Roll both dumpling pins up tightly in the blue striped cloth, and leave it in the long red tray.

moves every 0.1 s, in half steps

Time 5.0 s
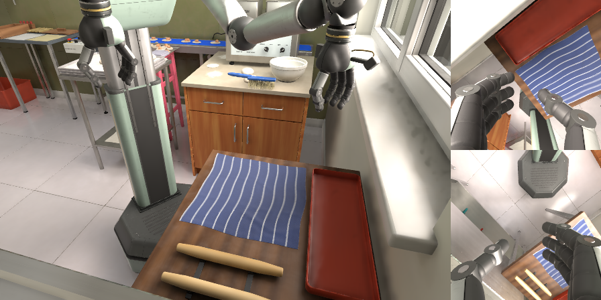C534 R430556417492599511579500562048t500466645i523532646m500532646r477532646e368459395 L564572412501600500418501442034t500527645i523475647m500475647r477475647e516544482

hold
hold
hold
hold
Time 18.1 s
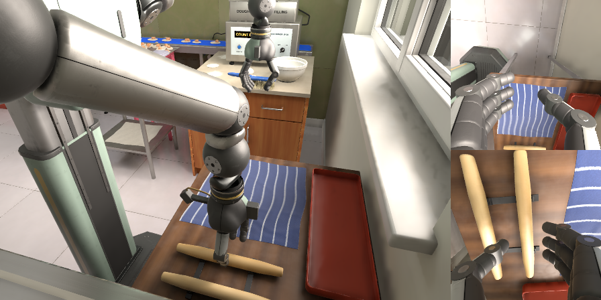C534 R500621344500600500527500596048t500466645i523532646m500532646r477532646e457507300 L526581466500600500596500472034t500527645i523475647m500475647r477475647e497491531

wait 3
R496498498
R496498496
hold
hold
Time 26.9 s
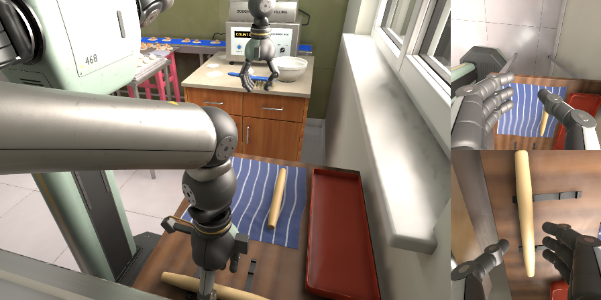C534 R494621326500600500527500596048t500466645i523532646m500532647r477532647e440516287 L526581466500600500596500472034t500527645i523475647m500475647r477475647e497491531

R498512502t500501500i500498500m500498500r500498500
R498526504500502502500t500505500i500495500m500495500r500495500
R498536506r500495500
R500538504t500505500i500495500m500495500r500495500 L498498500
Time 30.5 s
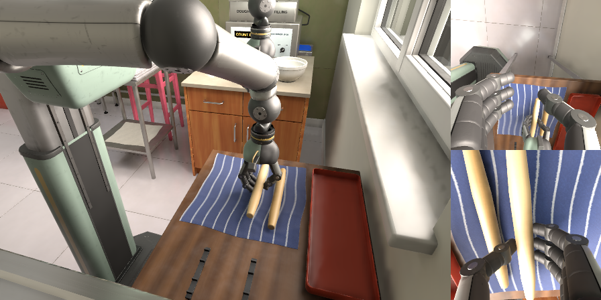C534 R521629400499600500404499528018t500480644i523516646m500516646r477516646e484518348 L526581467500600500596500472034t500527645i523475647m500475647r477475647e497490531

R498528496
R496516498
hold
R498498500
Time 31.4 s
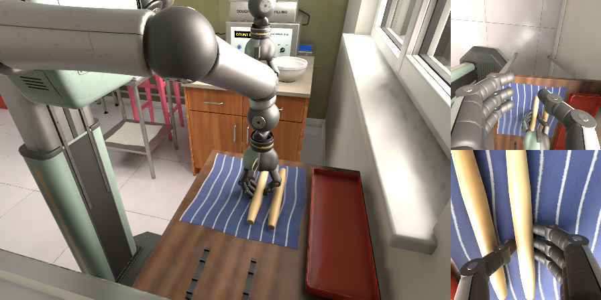C534 R522633400500600501404500528021t500479644i523517646m500517646r477517647e484521348 L526581466500600500596500472034t500527645i523475647m500475647r477475647e497490531

Ri500501500m500501500r500501500
Rt500500499
Rt500498500i500503500m500503500r500503500
Rt500495500i500506500m500506500r500507500
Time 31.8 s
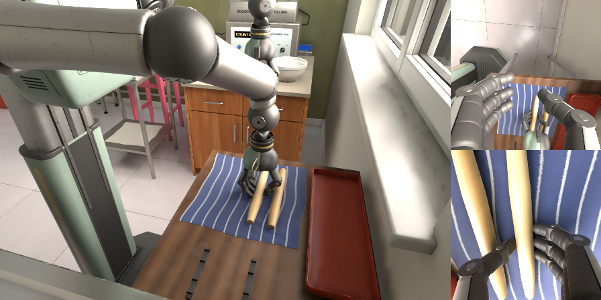C534 R522633400500600500404500528024t500477644i523519647m500519647r477519647e484521348 L526581466500600500596500472034t500527645i523475647m500475647r477475647e497490531

Rt500494501
Rt500496501
Rt500499501i500502500
Rm500501500
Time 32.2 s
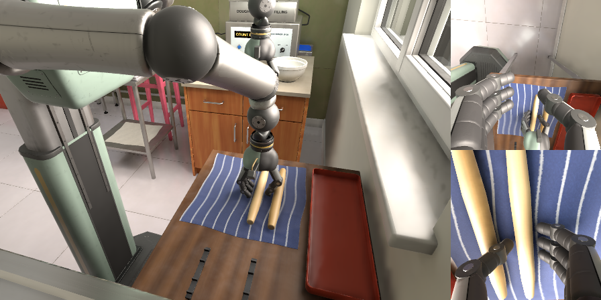C534 R522633400500600500404500528034t500473645i523524647m500524647r477525647e484521348 L526581466500600500596500472034t500527645i523475647m500475647r477475647e497490531

R498496498t500501500 L500500496500498500500
R498482498 L505508488500488500500
R498464496500502500500 L513520477500476500500
R503454486500514500500 L522532465500464500500
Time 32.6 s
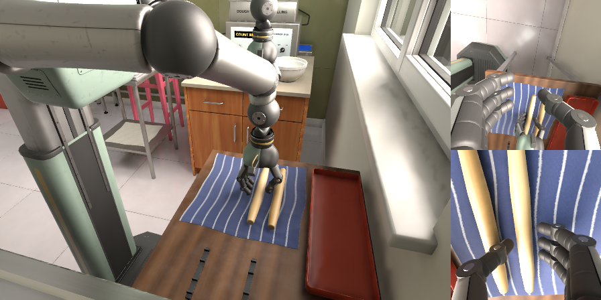C534 R522629400500600500404500528034t500473645i523525647m500525647r477525647e484519347 L528583464500600500598500481034t500527645i523475647m500475647r477475647e500490528

R510454473500530502500 L531542452500454500500
R517470457500548502500 L539550444500446500500
R523490445500562500500 L542554439500440498500e550516429
R524500440500568500500 L542556437500436498500e548522427
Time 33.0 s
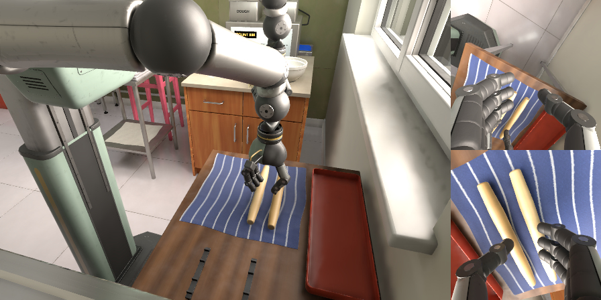C534 R526623392499600500419499559034t500473645i523525647m500525647r477525647e483517341 L537594453500600500598500521034t500527645i523475647m500475647r477475647e510492514

R526498438500570500500 L540556437498434498500e545534423
R524498438500568500500 L540556439498436498500e540538427
R522498439500568500500 L542556439498436498500
R524496440500568500500 L542554439500438500500
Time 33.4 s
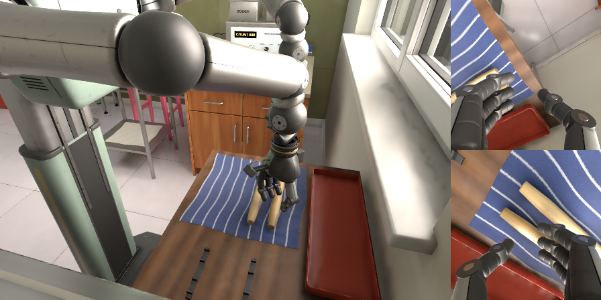C534 R532623378499600501460499592034t500473645i523525647m500525647r477525647e481521334 L547607439500600500576500565034t500527645i523475647m500475647r477475647e519500498

R524498440500568500500 L540554439500438500500
R524498440500568498500 L537552444498442498500
R524496440500566498500e497502490 L533546450498450498500
R517498455500552500500e500490502 L524532462500460498500
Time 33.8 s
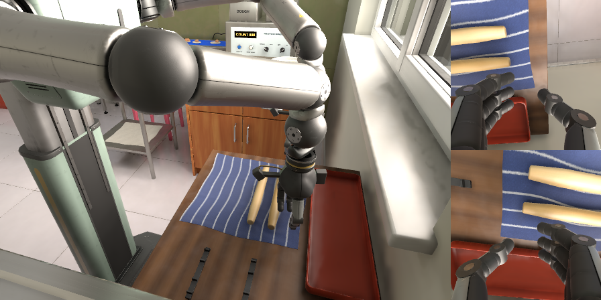C534 R538623365500600501511499599034t500473645i523525647m500525647r477525647e479523330 L556619427499600500541500591034t500527645i523475647m500475647r477475647e524511484

R512496467500536500500 L516522471500470498500
R505496484500520500500 L507512486
L500502496500496500500
hold
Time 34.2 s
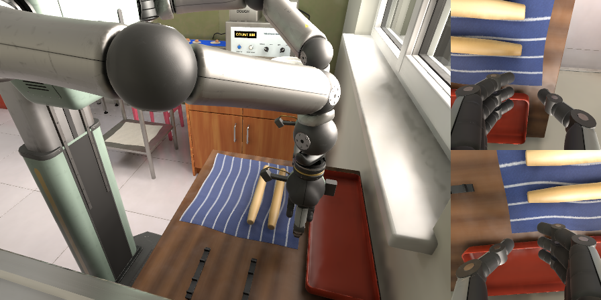C534 R540622361500600501529499596034t500473645i523525647m500525647r477525647e479522329 L558622423499600500528500596034t500527645i523475647m500475647r477475647e524515479

hold
hold
hold
L500498498
hold
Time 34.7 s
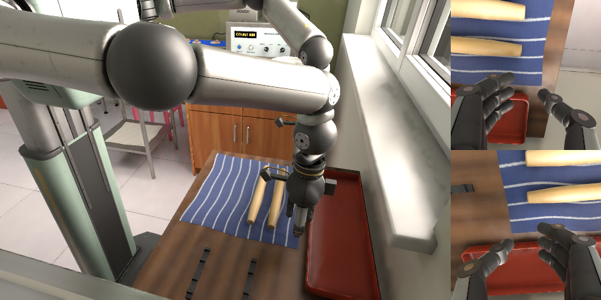C534 R540622361500600501528499596034t500473645i523525647m500525647r477525647e479522329 L558622423500600500528500596034t500527645i523475647m500475647r477475647e524515478

hold
hold
R496504500 L496504500
R496516502 L496514500
R494528502 L496526500
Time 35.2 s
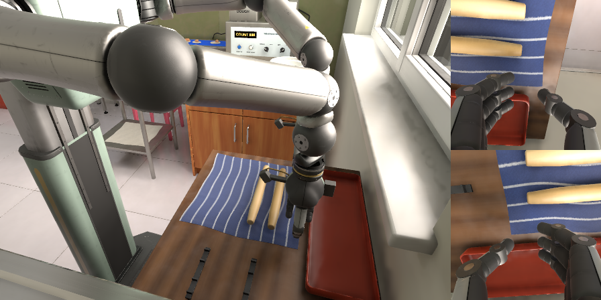C534 R540624361500600501528499596034t500473645i523525647m500525647r477525647e479523330 L558624423499600500528500596034t500527645i523475647m500475647r477475647e524516478

R494536504498500498500 L496536500498500498500
R492536504 L496538500
R492530504 L496532502
R494522502 L496520500
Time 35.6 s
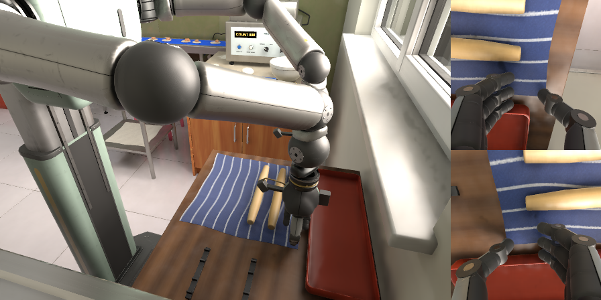C534 R539631362500600500528500596034t500473645i523525647m500525647r477525647e479528331 L558631423500600499528501596034t500527645i523475647m500475647r477475647e525521478

R496512500 L496510498
R498506500 L498506498
R498508500
L498506500
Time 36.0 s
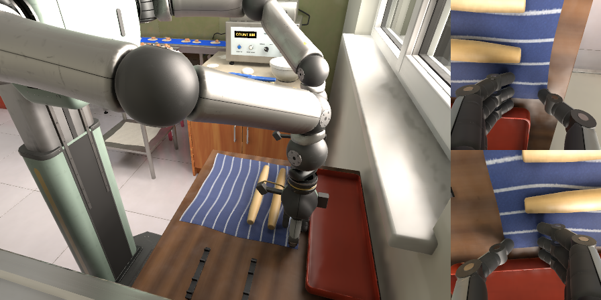C534 R539633362501600500528500596034t500473645i523525646m500525646r477525647e479529332 L558633423500600499528501596034t500527645i523476646m500475646r477475647e524522477

hold
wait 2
R498506500t500504500i500497501m500497501r500496500 L496506498t500497500i500503500m500503500r500504500
R498506502t500505500i500496500m500496500r500494499 L496506496t500496500i500504500m500505500r500505500
R498506504i500496500m500495500 L496506494i500504500r500505500
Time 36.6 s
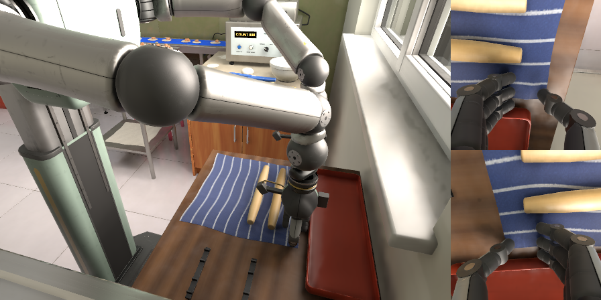C534 R539633363501600500528500596030t500475645i523523646m500522647r477523647e479529333 L558633422500600499528501596030t500526645i523477646m500478646r477478647e524522477

R498506504t500505500i500495500m500495500r500494500 L496506494t500496500i500504500m500504500r500505500
R498506506t500505500 L496506494t500496500i500504500m500504500r500505500
R498506506t500505500i500496500m500496500r500496500 L496506494i500504501m500504501r500505500
R498506504t500505500i500496500m500496500r500495500 L496506494t500496501i500504501m500504501r500505500
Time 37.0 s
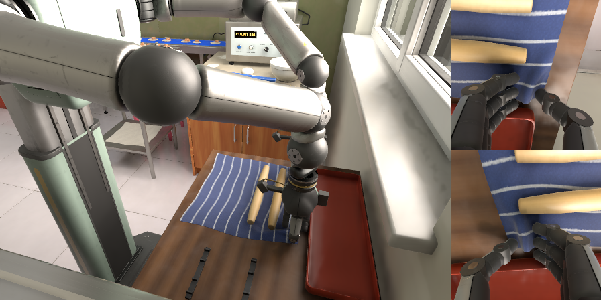C534 R540633364501600500528500596020t500480645i523518646m500517646r477517647e480530334 L557633421500600499528500596022t500522644i523483646m500483646r477483647e525522475

R498506506t500504500i500496500m500496500r500495500 L496506494i500504501m500504501r500505500
R498506506t500504500i500496500m500496500r500495500 L496506494t500496500i500504500m500505500r500505500
R498506506t500504501i500496501m500496501r500495500 L496506494t500495500i500505500m500505500r500505500
R498506506t500504501i500496501m500496501r500495500 L494506494t500495500i500505500m500505500r500505500
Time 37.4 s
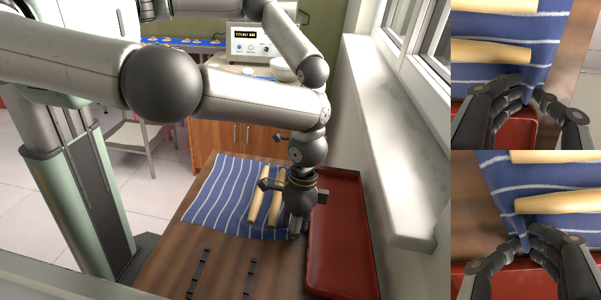C534 R540633365501600500528500596011t500484645i523513646m500513646r477511647e480530335 L557633420500600499528500596013t500519645i523488646m500488647r477489647e525522474

R498506506t500504500i500496500m500496500r500495500 L494506494t500495500i500505500m500505500r500506500
R498506504t500505500i500495500m500495500r500495500 L496506494t500495500i500505500m500505500r500506500
Rt500505500i500495500m500495500r500494500 Lt500495500i500505500m500505500r500506500
Rt500505500m500495500r500494500 Lt500496500i500505500m500505500r500506499
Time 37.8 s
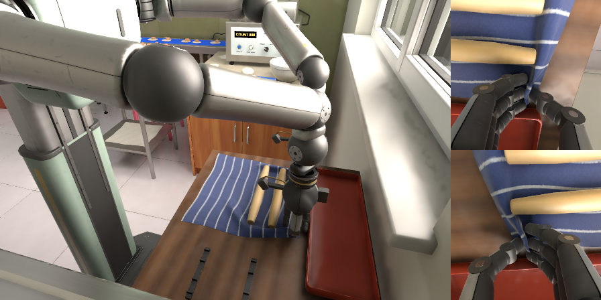C534 R540633366501600500528500596003t500488645i523508647m500508647r477505647e480530336 L557633418500600499528500596002t500513645i523493647m500493647r477496647e525522474

Rt500500499i500495500m500494500r500495500 Lt500495500i500505500m500505500
Rt500500499i500495500m500499499 Lt500499500i500505500m500501500r500503500
Ri500495500 Lt500496498i500502499m500503498r500502499
Rt500505498i500499499m500497498r500498498 Lt500489495i500504497m500508497r500505498
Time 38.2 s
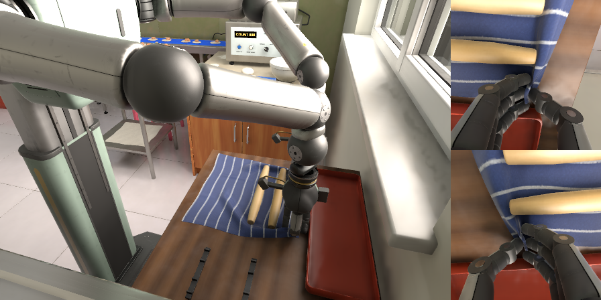C534 R540633367501600500528500596002t500488645i523503647m500507647r477501647e480530336 L557633418500600499528501596001t500512645i523497647m500494647r477500647e525522474

Rt500511496i500497498m500493498r500495497 Lt500483492i500507496m500511496r500508496
R496506498t500517493i500494497m500490497r500492496 Lt500483492i500507497m500512496
R492502500t500516492i500494497m500489496 L494502502
R486492503 L488492505
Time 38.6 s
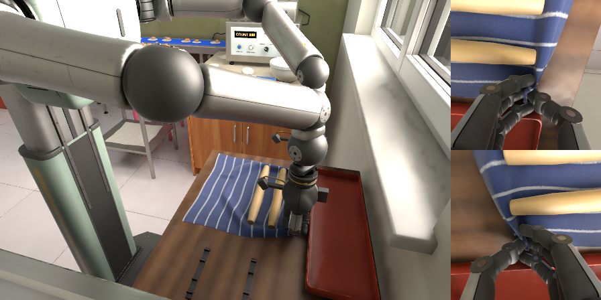C534 R540633367501600500528500596000t500491644i523498644m500508647r477494643e480530335 L556633419500600499528501596000t500510644i523503644m500493647r477507643e525522474

R480480505 L482478505
R474466508t500514493 L476466505502500500500
R472462508 L474460506m500515494r500501500
R474466506500500502500 L478466505
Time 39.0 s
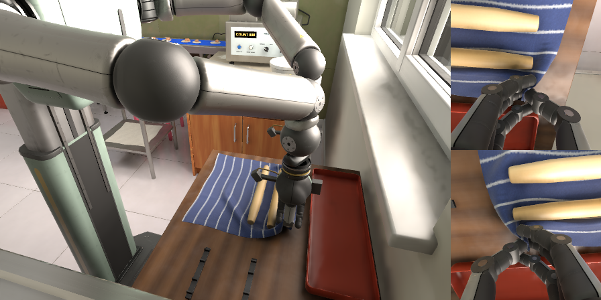C534 R536628368501600500528500596000t500493643i523497643m500510648r477493643e479526330 L552627420500600500528500596000t500507643i523505643m500491649r477508643e525518478

R482478505 L486478503
R492490502 L494490502
hold
hold
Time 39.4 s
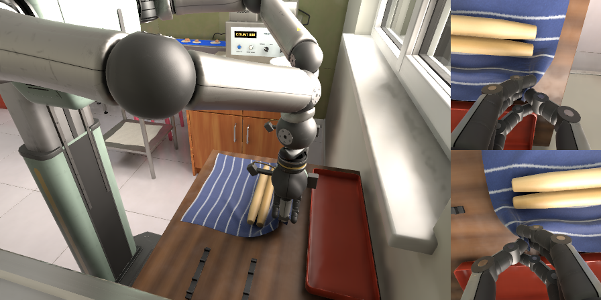C534 R534625369500600500528500596000t500494643i523496643m500510648r477492643e478525329 L551624420500600500528500596000t500506643i523505643m500491649r477508643e524517480

hold
hold
hold
L496500498
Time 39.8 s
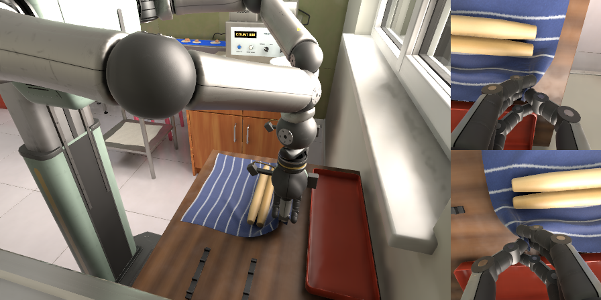C534 R534625369500600500528500596000t500494643i523496643m500510648r477492643e478525329 L551624420500600500528500596000t500506643i523505643m500491649r477508643e524517480

hold
hold
hold
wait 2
R484496503 L484496503
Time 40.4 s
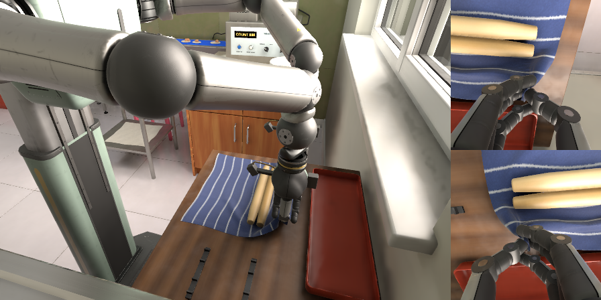C534 R534625369500600500528500596000t500494643i523496643m500510648r477492643e478525329 L551625420500600500528500596000t500506643i523505643m500491649r477508643e524517479

R470494508 L470494508
R459492513502500498500e491486479 L459490511
R451492515e491478479 L451490513
R449496515e493484484 L449494513
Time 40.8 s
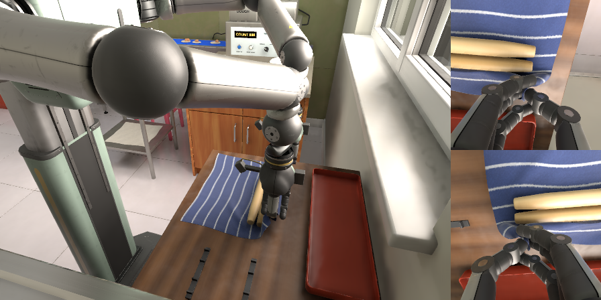C534 R526624371501600501528499596000t500494643i523496643m500510648r477492643e476522324 L543623422500600500528500596000t500506643i523505643m500491649r477508643e524516484

R449500515e495498486 L449500515500498502500
R449506513 L451506515
R453510511 L453510513e499504512
R457510513 L459508511
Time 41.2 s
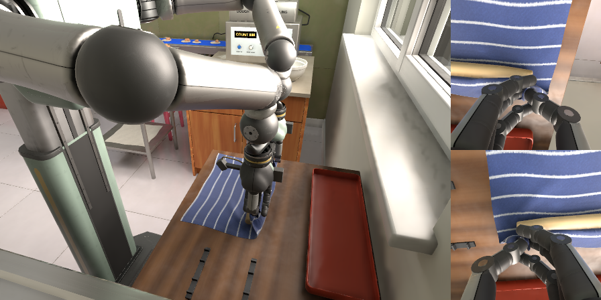C534 R515625374501600501528499596000t500494643i523496643m500510648r477492643e474522320 L532625425500600500527500596000t500506643i523505643m500491649r477508643e523516489

R465508510 L466506508
R480502503 L480504505
hold
hold
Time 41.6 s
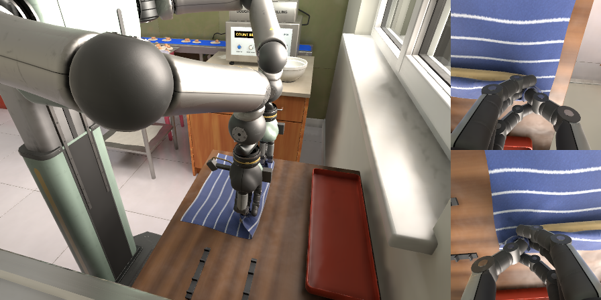C534 R511626375501600501528499596000t500494643i523496643m500510648r477492643e474523319 L528626427499600500527500596000t500506643i523505643m500491649r477508643e523517490

hold
R498500500t500512494 Lt500488494
Rt500505497i500507502m500493497r500508502 Lt500495497i500493502m500508496r500492502
Rt500491501i500519504m500506499r500522504 Lt500509500i500481503m500495497r500483503
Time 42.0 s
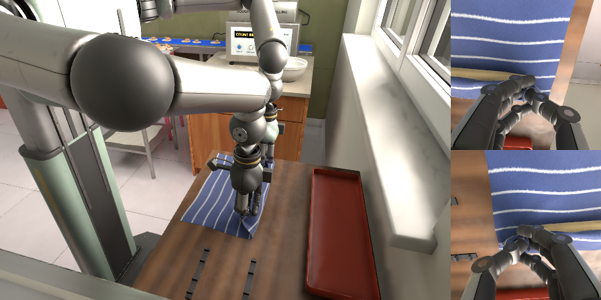C534 R511626376500600501528499596000t500493643i523500644m500510648r477496644e474523319 L528626427499600500527500596000t500507643i523502644m500490649r477505644e523517490

Rt500481502i500525503m500514499r500526503 Lt500519502i500472504m500486498r500470504
Rt500479502i500522502m500515499r500519502 Lt500521502i500478502m500484498r500476502
R498498500t500486501r500516501 Lt500515502i500486501m500488500r500482501
Rm500505500 Lt500507501
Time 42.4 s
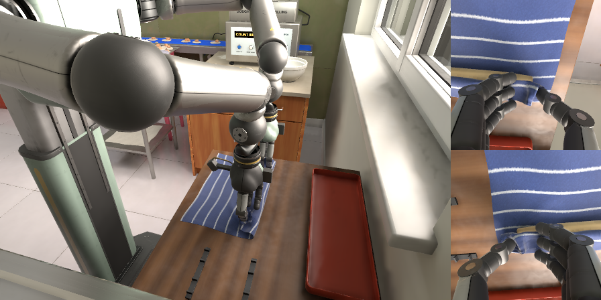C534 R511626376500600501528499596032t500475645i523524647m500524646r477521647e474523319 L528626427499600500527500596032t500525645i523477647m500476646r477478646e523517490

Rr500506500 Li500497500
hold
hold
R500498500 L500496500
R510490497 L506488498
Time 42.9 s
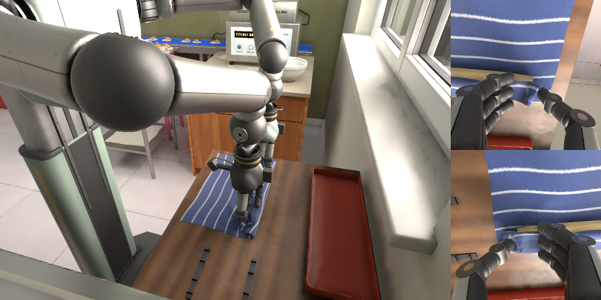C534 R511626376500600501528499596034t500473645i523525647m500525647r477525647e474523320 L528625427499600500527500596034t500527645i523475647m500475646r477475647e523517490

R522482493 L518480493
R535484488 L535484488
R547490485 L551492485
R555496483 L555500483
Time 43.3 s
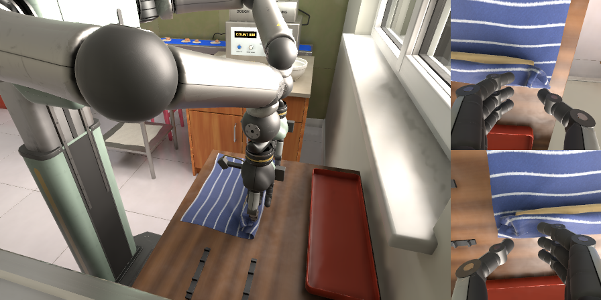C534 R519623373500600501528499596034t500473645i523525647m500525647r477525647e475522322 L536623424499600500527500596034t500527645i523475647m500475646r477475647e524516488

R555500485 L551506479
R544510493 L531514478
R528520506 L509520477
R513526513 L495524480e502514470
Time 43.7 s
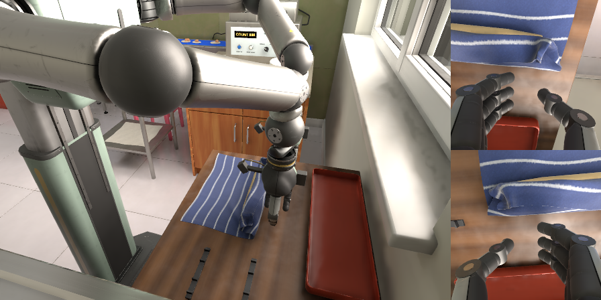C534 R529626372500600501528499596034t500473645i523525647m500525647r477525647e478523328 L543626420499600500527500596034t500527645i523475647m500475646r477475647e524518481

R505524518 L491522481e502512472
R497514516 L487510487
R489504513 L482498495
R483492509 L480488501
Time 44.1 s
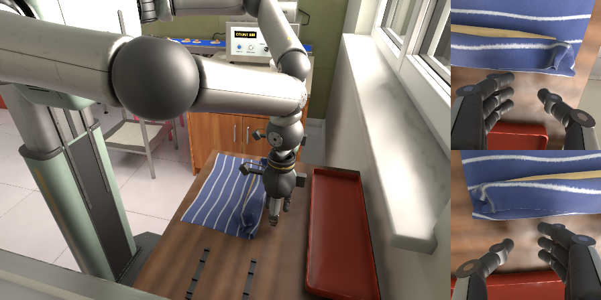C534 R529629375500600501528499596034t500473645i523525647m500525647r477525647e479526330 L541629417499600500527500596034t500527645i523475647m500475646r477475647e524519478

R478486507e498490494 L476486505
R476484505e498488492 L474486508
R470486508e495490490 L471488510
R463492510 L465492510
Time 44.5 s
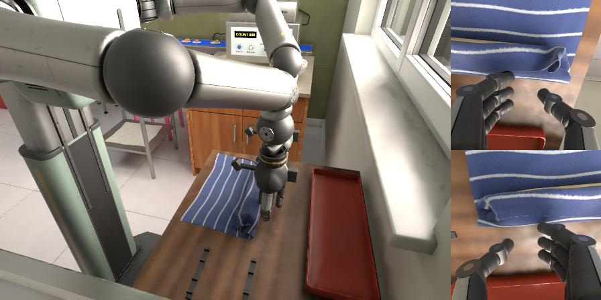C534 R525627377501600501528499596034t500473645i523525647m500525647r477525647e478524328 L537627418499600500527500596034t500527645i523475647m500475646r477475647e524518481

R459496511 L459496511
R455500511 L455500513
R455498513 L453498513
R449498515 L451498515
